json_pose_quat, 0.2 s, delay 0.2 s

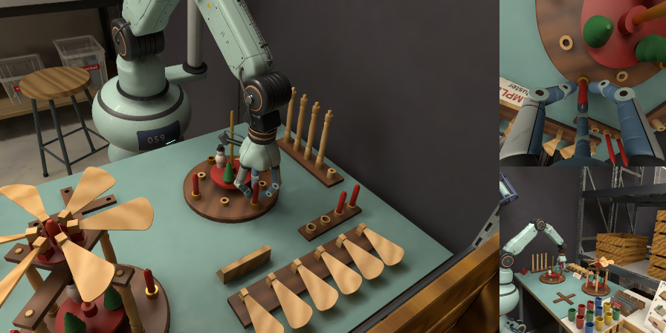R 515 67 874, -1 -3 -100, -4 100 -3, 22, tips 0 -19 147, 16 10 147, -16 9 147. Base. Camera 1016 -296 1432, -65 44 -62, 54 84 4
{"arm": {"position": [0.515, 0.067, 0.874], "rotation": [0.007, 0.020, -1.000, 0.015], "gripper": 0.022, "thumb": [0.000, -0.019, 0.147], "index": [0.016, 0.010, 0.147], "middle": [-0.016, 0.009, 0.147]}, "base": [0.000, 0.000, 0.000]}

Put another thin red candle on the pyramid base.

{"arm": {"position": [0.514, 0.069, 0.922], "gripper": 0.026, "thumb": [0.000, -0.021, 0.147], "index": [0.018, 0.010, 0.147], "middle": [-0.018, 0.010, 0.147]}}
